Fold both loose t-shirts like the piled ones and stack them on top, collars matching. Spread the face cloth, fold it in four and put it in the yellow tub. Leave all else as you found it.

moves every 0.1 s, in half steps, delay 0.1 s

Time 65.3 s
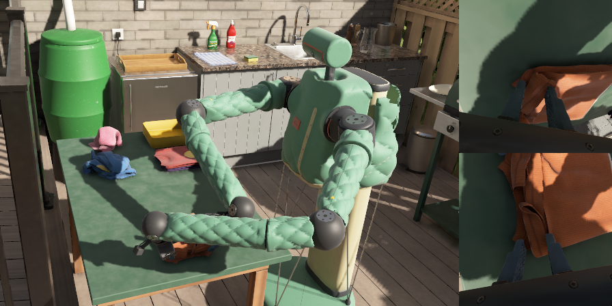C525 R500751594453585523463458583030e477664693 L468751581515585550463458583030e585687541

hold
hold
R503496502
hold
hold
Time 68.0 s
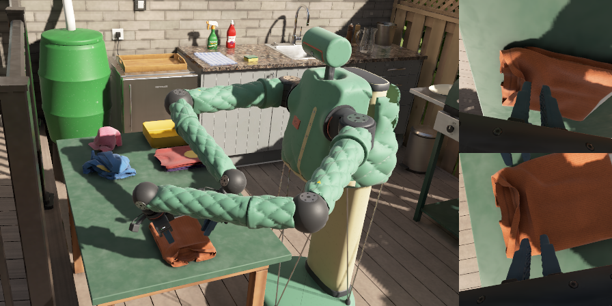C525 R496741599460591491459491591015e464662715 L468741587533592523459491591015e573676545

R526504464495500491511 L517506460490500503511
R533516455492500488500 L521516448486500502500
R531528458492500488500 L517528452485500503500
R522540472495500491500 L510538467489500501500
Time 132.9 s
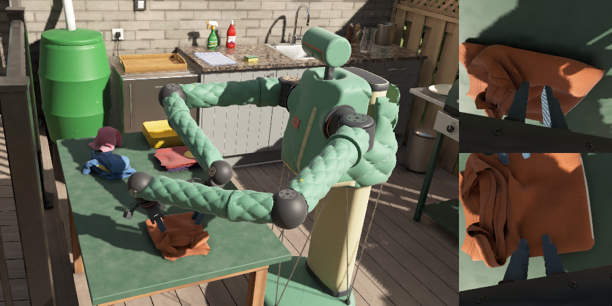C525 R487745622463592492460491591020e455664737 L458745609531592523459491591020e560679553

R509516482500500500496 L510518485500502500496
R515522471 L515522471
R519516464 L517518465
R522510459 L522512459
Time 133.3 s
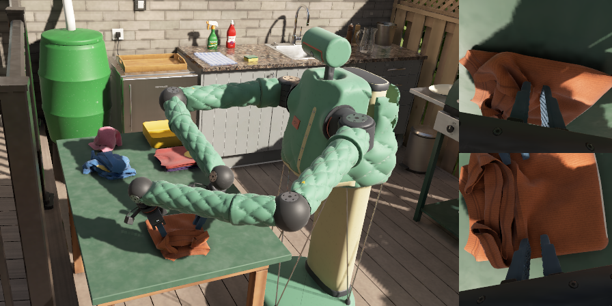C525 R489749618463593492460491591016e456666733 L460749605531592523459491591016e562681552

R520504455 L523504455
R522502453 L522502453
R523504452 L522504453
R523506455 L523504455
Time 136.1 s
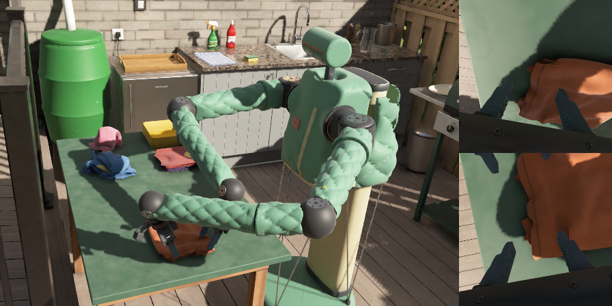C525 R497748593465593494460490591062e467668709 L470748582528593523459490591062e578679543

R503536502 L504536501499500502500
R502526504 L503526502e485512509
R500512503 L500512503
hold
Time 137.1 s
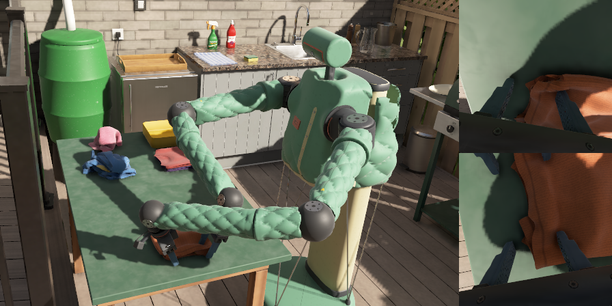C525 R497755593465593495460490591062e467673709 L470755582527593523459490591062e578682543

R500502503 L502500504500500500500
R501500506500500500494 L501500506500500500488
R499500507 L499500507502500501500
R498502509503500500494 L498500509502500501495
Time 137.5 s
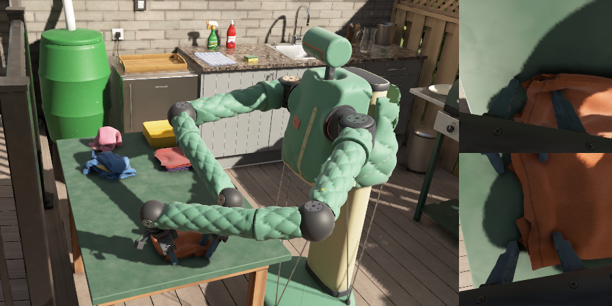C525 R497756594465593495459489591051e467673709 L470756583527593523459489591050e578682543

R498500509 L498500509502500501500
R498500509502500501495 L500500510502500501494
R497500510502500501500 L500500510503500500500
R498500509503500502494 L500500510503500500494
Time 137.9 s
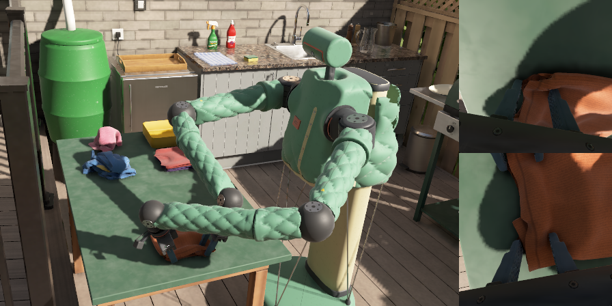C525 R497756595464593497459487590040e467673709 L470756584526593525459487590039e578682543

R498500509504500501500 L500500510503500502500
R498500509504500501495 L501500508503500502495
R497500510504500501500 L501500508504500501500
R498500509505500504494 L498500509504500501494
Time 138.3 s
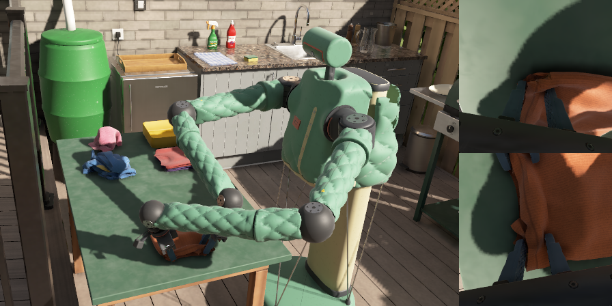C525 R496756596463593499459484590029e467672709 L469755585525593527460484590029e578683543

R498500509506500502500 L497500510506500502500
R498502509508500503494 L500500510508500503494
R498500509509500505500 L500500510509500505500
R498500509509500505494 L500500510511500506494
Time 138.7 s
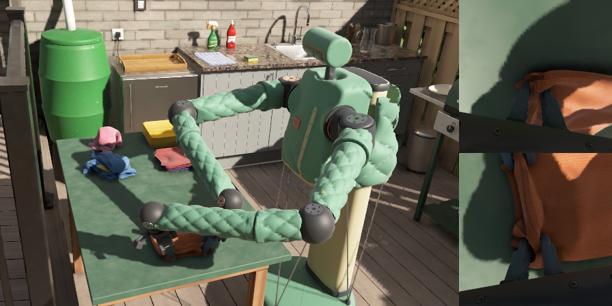C525 R495755597461592504459479589017e468671707 L469755586524592532460480589017e578684543

R497502510513500506500 L498500509513500506500
R497502510515502507500 L499500507513500506500
L499500507509500505500
R499502504504500501500
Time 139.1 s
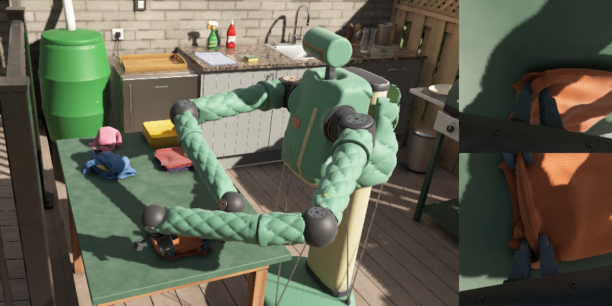C525 R495755598457590511461470587012e470669703 L468755587520590539461470587012e581687543

hold
R498502506500500500494 L501500506500500500494
R501502506500500500494 L502500504500500500494
R501502506500500500494 L502502504500500500494
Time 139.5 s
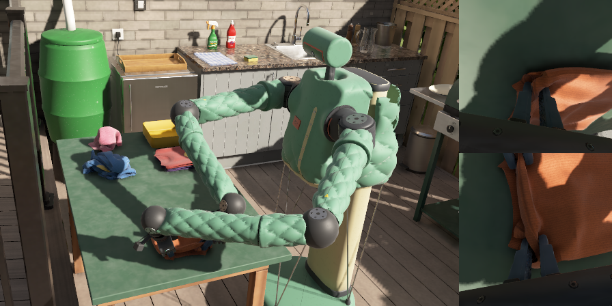C525 R495755598457589513461469586012e471669703 L468755588519589541461468587012e581687543

R500502503502500501494
L502500504
R500502503500500500500
hold
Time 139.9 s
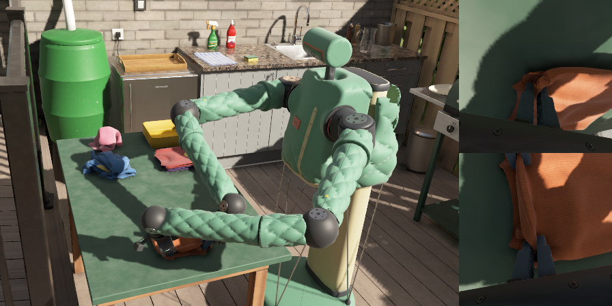C525 R495755598456589513461468586006e471669702 L468755588519589541461468586006e581687543

hold
hold
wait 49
R501494506498500499500 L501494506
R499486507 L501486506498500499500
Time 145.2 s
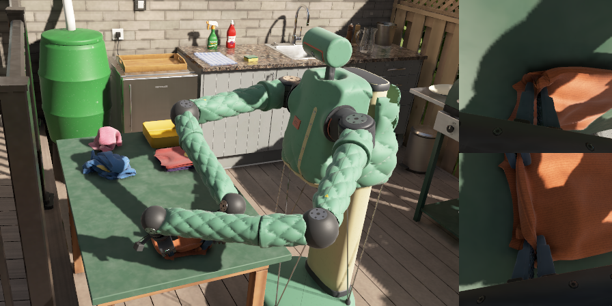C525 R495755598456589513461468586006e471669702 L468755588519589541461468586006e581687543

R499476507496500499500 L501476508497500498500
R499468507494500498490 L501466508495500496500
R499464507 L499462507494500498490
R499464507497502498500 L499464507496500499500
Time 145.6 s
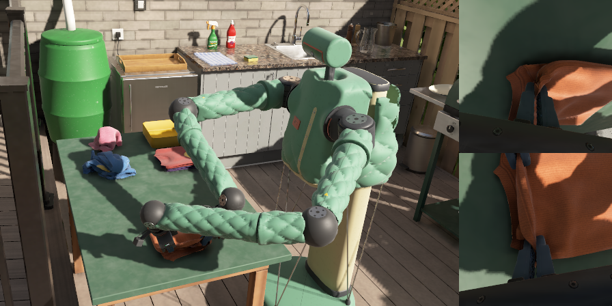C525 R494751599458590511460471587005e469667705 L468750588520590539460471587006e580685543

R501466506496502499500 L499468507496502499500
R501472506496500499500 L501470506497500498500
R499476504 L499474504497500498500
R499482504498500499500 L500482503
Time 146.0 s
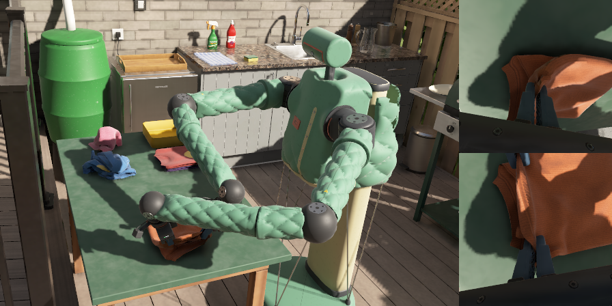C525 R494745600459591509460474588005e468664708 L467745589521590537460474588005e579682543

hold
hold
L502496504
hold
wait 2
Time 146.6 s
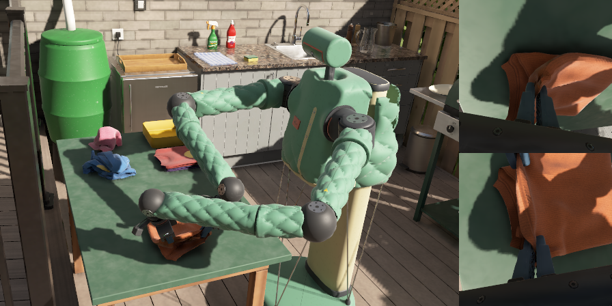C525 R494743600459591508460474588005e467663708 L467743589522591536460474588005e579681543

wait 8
R495498516491500498500 L495500516492500497500
R489500530485500496500 L490504528487500494500e455492521
R486508534479500494500 L487510536482500491500e449492526
R488516528476500491500 L490516528477500490500
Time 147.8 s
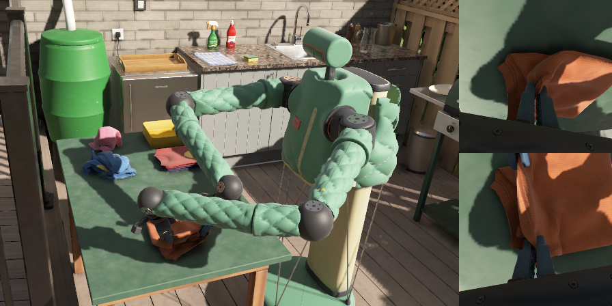C525 R493744603460592504460479589005e464664714 L466744592524591533460479589005e576680544

R495528516476500491500 L496528518477502490500
R498536509481500492500 L499534507479502491500
R502534501485500493500 L502532501485500493500
R502526501488500496500 L502524501488500496500
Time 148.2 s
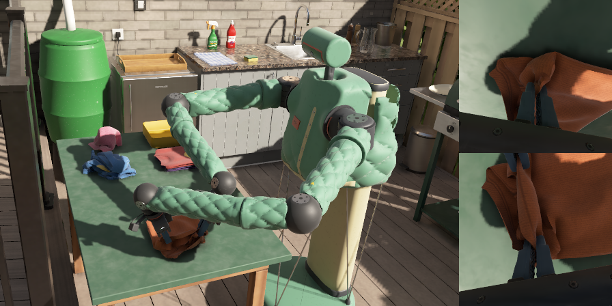C525 R491749606465593490459495591005e460670724 L465750595531593519459495591005e568679548

R500512503 L502512501
R502504504 L500502503
hold
hold
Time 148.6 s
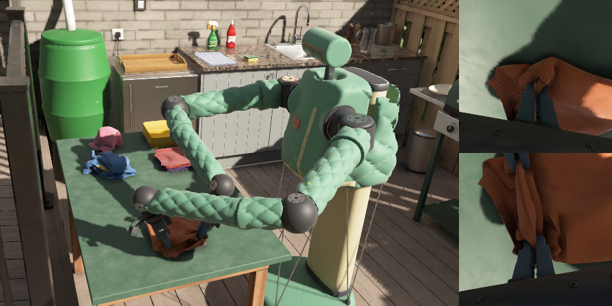C525 R491753606467593485459500591005e459674727 L465753596532594514459500591005e566680549

hold
R502502497495500496512 L504502498494498498512
R502504491489500494523e498516509 L505502494489498494523
R503502490485500493500e497522513 L506500492485500493500
R503496490485500493519 L506496489483500492535
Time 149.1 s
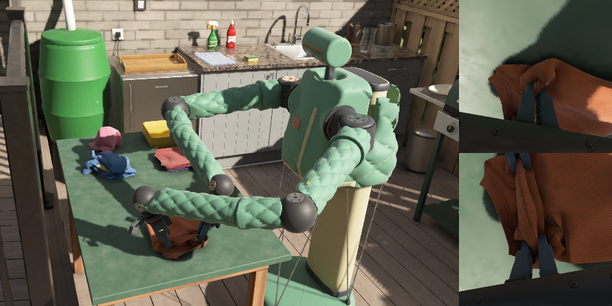C525 R491754605469593482459504591020e458675728 L465754595534593512459504591005e565679550

R506494492485500493500 L507492491485500493500
R506494492485500493512 L507492491487500494511
R507494491 L509494489490500497500
R507496488497500498511 L507494491496500499511
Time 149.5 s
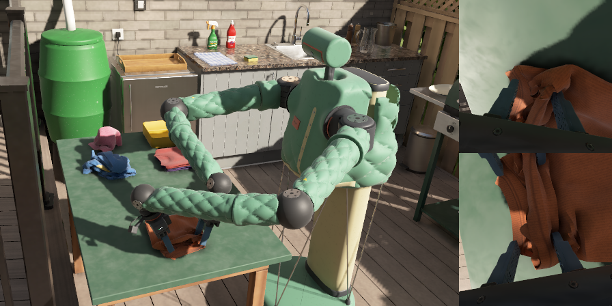C525 R492753603473592472460516590051e457678732 L466753592539592502459515590051e563677551

R507496488 L507496488498500499500
R509498489 L506496489
R505496494 L504496495
hold
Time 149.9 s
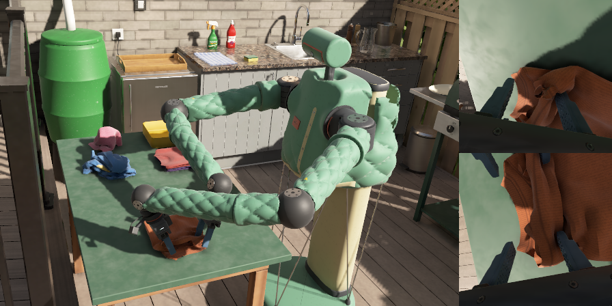C525 R493752601474592471460517590062e458679730 L467753590539592500459517590062e564676550

hold
hold
hold
hold
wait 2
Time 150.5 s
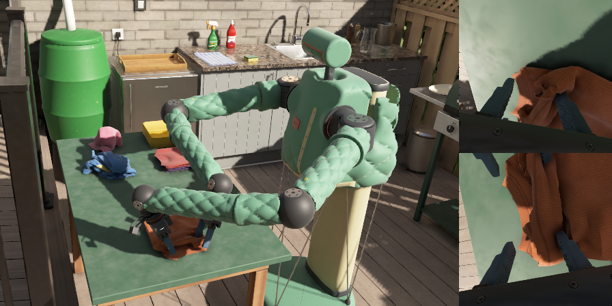C525 R493752600474592471460517590062e458679730 L468752589539592500459517590062e564676550

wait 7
R502498504505498504500 L500498503506500502500
R501498506511498506495 L502498504511500506496
R501500506517500508500 L502498504517500508500
R501500506520500511493 L501500506521500509493
R501502506523500510500 L499502504523500510500
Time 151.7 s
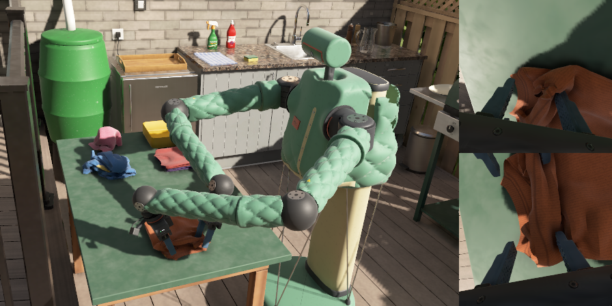C525 R493753601471593477459510591057e459677726 L468752590536593507459510591058e567678548

R499502507523500510500 L501504506523500510500
R501504506518500509500 L500504503518500509500
R502506504512500507500 L502506501513500506500
R500506503508500503497 L500506503508500503500
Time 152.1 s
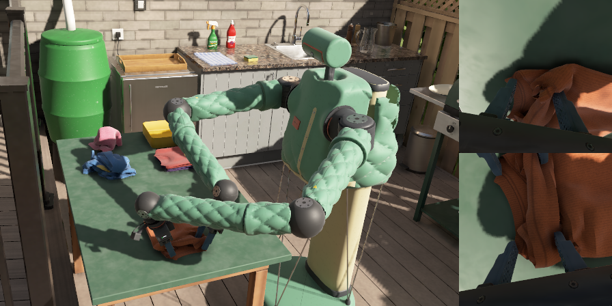C525 R493754601465593491459493591055e462673719 L467754590530593521459493591055e572682546

R500506503 L501506506
L502504504500500500497
L500500503500500500496
L502500501500500500509
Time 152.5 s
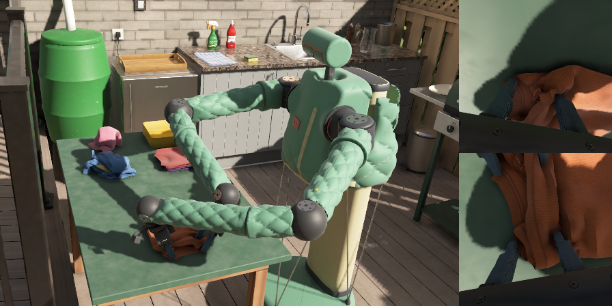C525 R493755601463593494459489590052e463673716 L467755590529593524459489591055e573683546

hold
hold
hold
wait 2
R497500500502502501500 L502500504502500501500
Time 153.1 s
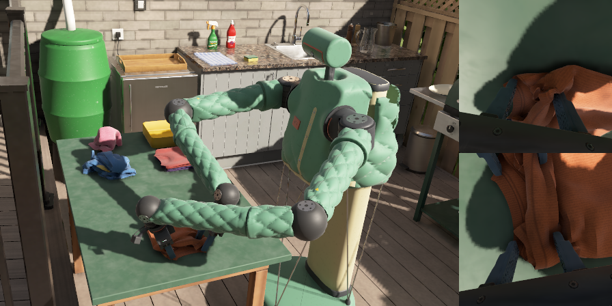C525 R493755601463593494459489590052e463673716 L467755590528593525459488590054e573683546

R496500499506502502494 L501502506503500502494
R496500502508500503500e508496483 L501502506503500502500
R498502506506500502490 L499502507503500502490
R495502509 L500502510
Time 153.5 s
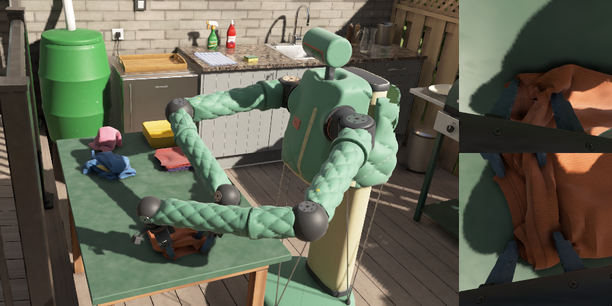C525 R492755601461592498459485590043e464672714 L467755591527592527459486590044e574684545

R497502510503500502493 L500500510503500502492
R497502510506500502500 L500500510504500501500
R498500509508500503495 L499500507506500502495
R497502510508500503500 L498500509506500502500
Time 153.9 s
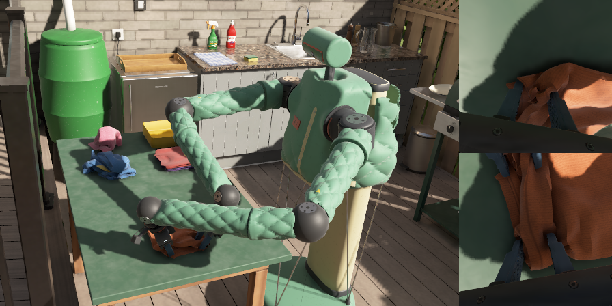C525 R492755602460592501460482590030e464671714 L466755592526592530460482590031e574685545

R497500510508500503494 L500500510506500502494e492510507
R497502510508500503500 L500502510508500503500e493506505
R497502510509500505494 L498500509508500503494e496512505
R497500510512500504500 L498500509509500505500e499518504
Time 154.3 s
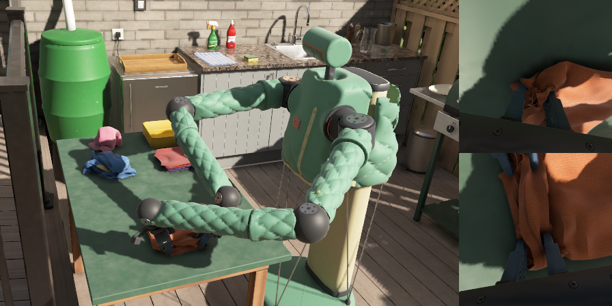C525 R491755604458591505460477589019e465669712 L466755593524591534460477589020e575685545

R498500509513500506494 L498500509512500507494
R498502509515500507500 L500500510515500507500
R500500510517502508500 L500500510518500506500
R498502509512502504500
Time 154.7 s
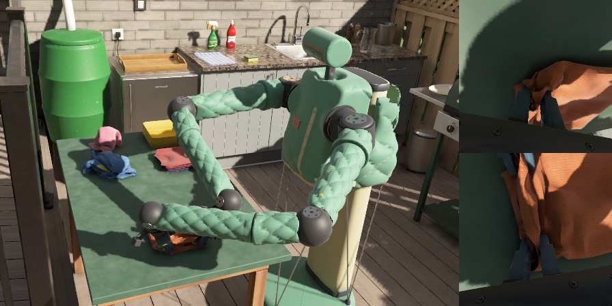C525 R491755605454588513461467586014e467668708 L465755595520588543461467586015e577687545

hold
R498502506502500501493 L501502506502500501493
R498502506502500501493 L501502506500500500493
L503502502500500500495
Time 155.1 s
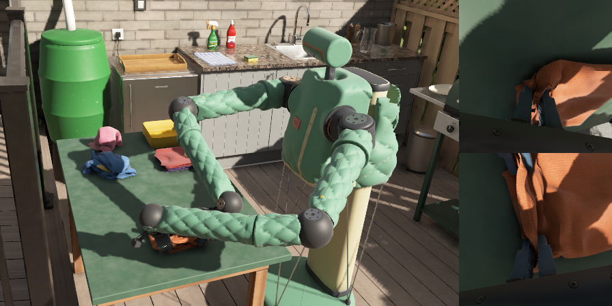C525 R490755605453586517463463585008e468667706 L465755595518587546462463585010e578689544

L503502502500500500495
L503502502500500500495
hold
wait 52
R502494504498500499500 L502494504
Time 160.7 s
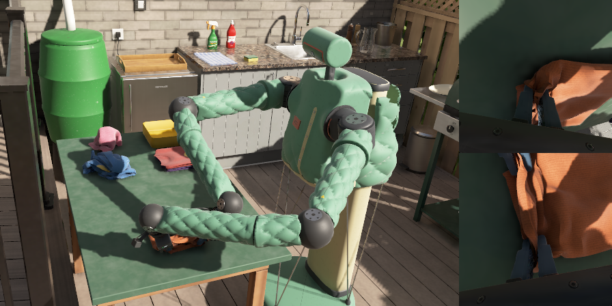C525 R490755605452586517463462585008e469667706 L465755595518587546462463585009e578689544

R501486506497500498500 L502486504496500499500
R499476507495500496500 L501476506494500498500
R499470507495498496500 L501468508494500498500
R499464507494498498500 L499462507495500496500
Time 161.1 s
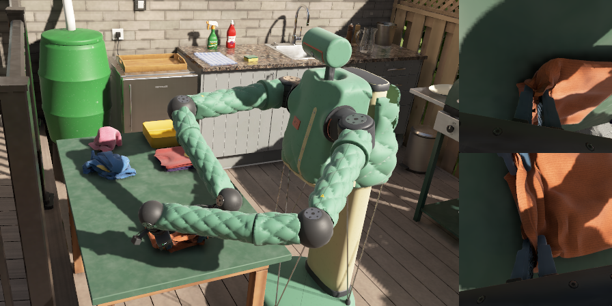C525 R490752606454587515462465586008e468666708 L465752595519588544462465585009e578688544

R499466507496500499500 L501464506497500498500
R499468507496500499500 L501466506497500498500
R501472506497500498500 L501472506496500499500
R499476504497500498500 L499476504
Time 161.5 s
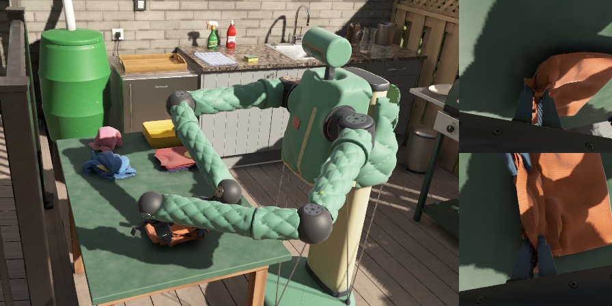C525 R490746607455588512461468586008e466663711 L465746596521588542461468586009e577685544

R500482503 L499482504498500499500
R502490504 L500488503
hold
hold
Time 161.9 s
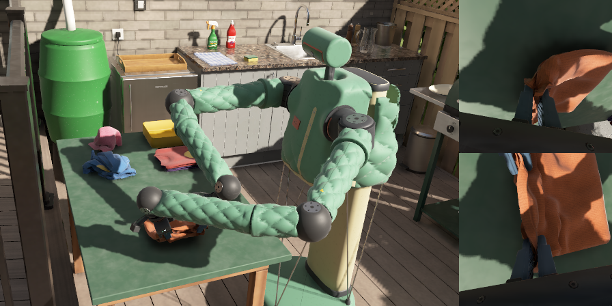C525 R490743607456589511460469587008e465661713 L465743596521589541461469587009e576683544

hold
hold
R498476509496500499500 L497476510496500499500
R495454516492500497500 L494454518492500497500e470474512
R490432528488500496500 L490432528488502496500e462464516
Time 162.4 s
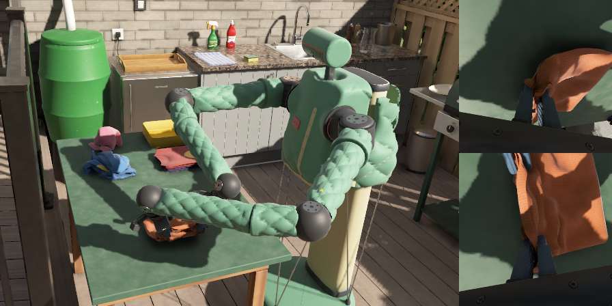C525 R489741608456589510460471587008e464661714 L464741597522589539461471587009e575682544

R491424537487500494500 L488422534487502494500e455466521
R488422541487502494500 L486420537487500494500e453468524
R486424543487500494500 L486424540487498494500e452466526
R484428546489498494500 L488428541489496494500e450466527
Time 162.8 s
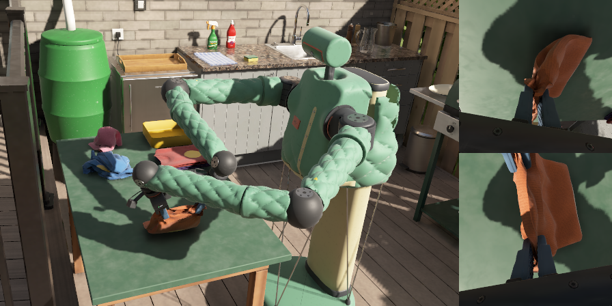C525 R487726615460592502460481589008e459654726 L461726604525592531460480590009e569674547

R485430552491494495500 L486430547491494495500
R483430558492492497500 L485430552491494495500
R482432562492492497500 L484432559491494495500
R481436566491492495500e485482587 L484436562491492495500
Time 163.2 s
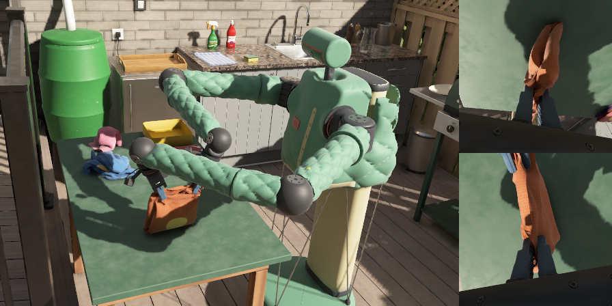C525 R483712625463593494455488589008e455648742 L458712613527593526456488589009e562666551

R479444568491492495500 L484442562492492497500
R481450569494492495500 L486450560492490497500
R483460573495490496500 L487458561492488497500
R487464574497484498500 L492464562495484496500
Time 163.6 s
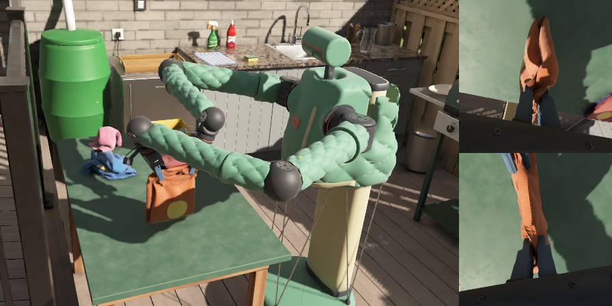C525 R478701639466593487450494586008e452643761 L454701625528593522450494586009e553659557

R488468577497480498500 L495468565497480498500
R491470579498478499500e503504602 L499468566498476499500e473488522
R493470583498478499500e506504605 L505470568498476499500e477486523
R496472586498478499500e511508606 L509472569498478499500
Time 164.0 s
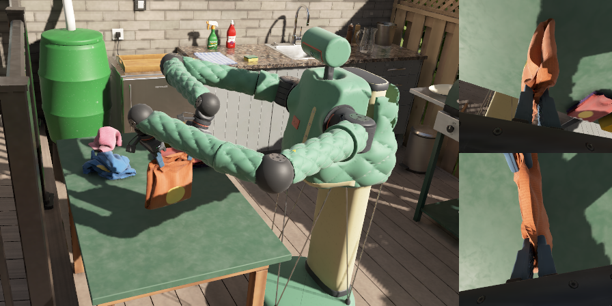C525 R475695655470593480438496578008e451643782 L453695638526593524438497578008e548655561

R495474587500476497500e514512611 L511474570498478499500
R496478589500476497500e520514610 L513476571498476499500
R497480587498478499500 L517478569498476499500
R499482588498478499500 L520482572500476497500
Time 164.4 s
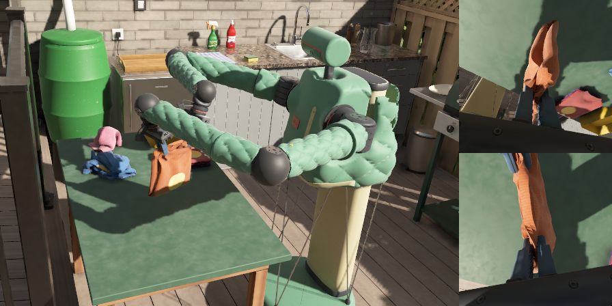C525 R474690673475593475426498567008e454643805 L455690653523594527426499567008e545651564

R499486588500478497500 L519484573500476497500
R500490587500478497500 L519490573498478499500
R500492584498476499500e543522603 L518492570500478500500
R500494584498476499500e549520600 L520494572500476500500
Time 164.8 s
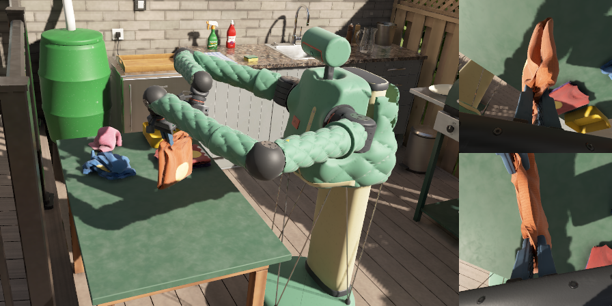C525 R473688691480593470416500555008e461647828 L458688668520594529416500555008e541649568

R501496585500476500500 L520496572500476500500
R503498587501476498500 L522496576500476500500e476490527
R503498587500476500500 L523498577500476500500
R505498588500476500500 L528496581502474501500
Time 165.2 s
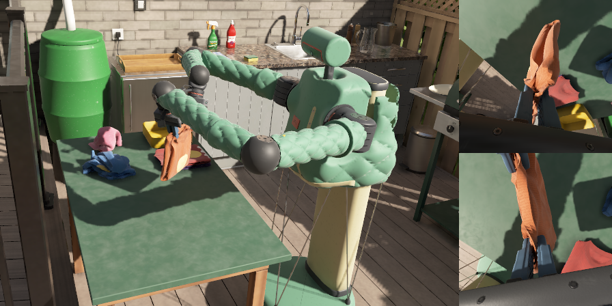C525 R472688709486593466408501539008e472651850 L461688684515594532408501540008e538647572

R507498587502476501500 L528498581502476501500
R507496587503476500500 L529496582502476501500
R507498587501476498500 L532498582500476500500
R507498587500476500500 L532496579501474498500e473484537
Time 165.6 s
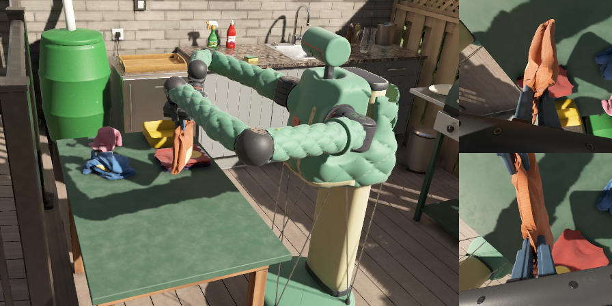C525 R473688728492593465403500523008e487655869 L466688701508594534403500524008e533643577

R510498587500476500500 L534498583501476498500e471480543
R511496586500476500500 L534496580500476500500
R511498583500476500500 L535498581500476500500
R511498580502476501500 L535496579502476501500
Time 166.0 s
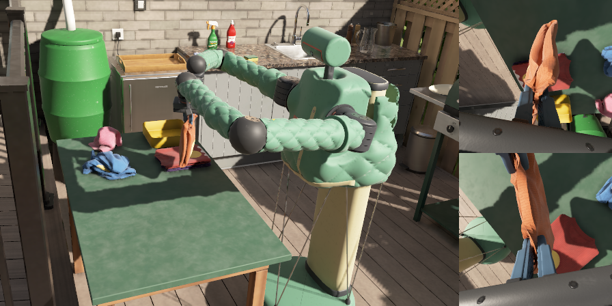C525 R474688746498593463400500506008e505659884 L473688718503594535400501507008e528638585

R511498580503476500500 L536498580502476501500
R512496578501476498500 L536496580502476501500
R513498577500476500500 L538498578500476500500
R517500575500476500500 L537500575500476500500
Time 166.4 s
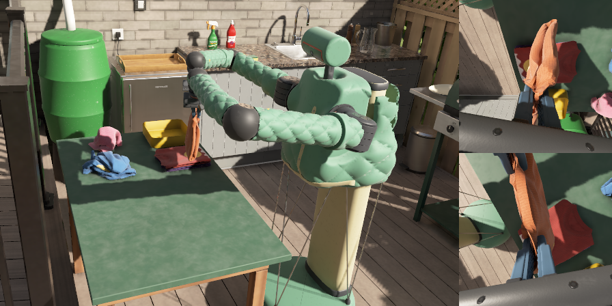C525 R475688763504593464401500489008e521661895 L479688736497594535401500490008e523632595

R519502573502476501500 L540502575500476500500
R518502570502476501500e560514524 L541502573500476500500e477464571
R519504569500476500500 L543502575502476501500
R520504562500478500500 L539504569502478501500
